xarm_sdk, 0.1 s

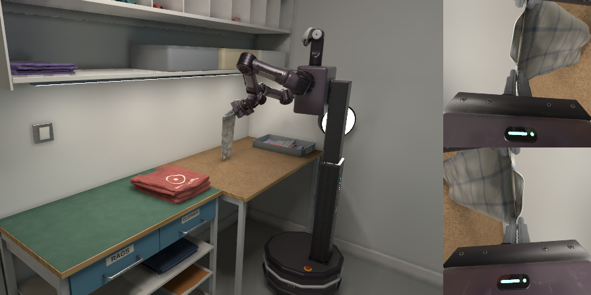R 566 -34 1123, 83 -4 -56, 56 -3 83, 3. L 571 81 1124, 83 -5 -56, -56 3 -83, 4. Base. Camera -401 1974 1517, 45 -85 -28, -88 -48 3
right.set_servo_cartesian([565.7, -34.5, 1123.3, 124.3, -0.2, 87.1])
right.set_gripper_position(26)
left.set_servo_cartesian([571.1, 80.7, 1124.1, -123.9, -0.3, -93.0])
left.set_gripper_position(32)
base.move(0.0, 0.0, 0.0)

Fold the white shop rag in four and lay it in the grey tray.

right.set_servo_cartesian([565.7, -34.8, 1123.2, 124.3, -0.2, 87.0])
right.set_gripper_position(11)
left.set_servo_cartesian([571.0, 80.9, 1124.1, -123.9, -0.2, -93.0])
left.set_gripper_position(25)
base.move(0.0, 0.1, 0.0)
